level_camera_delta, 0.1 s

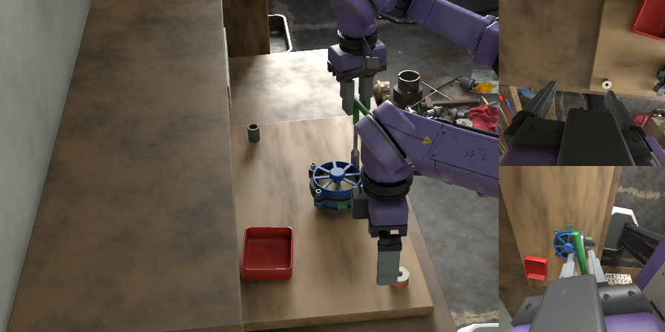R 144 766 1138, 0 100 -1, 94 0 33, 24. L 140 776 764, 0 100 0, 2 0 100, 94. Base. Camera 982, -5 62 78, 100 7 0

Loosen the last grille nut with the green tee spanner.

R500480500500502500500 L500500500 B500500500
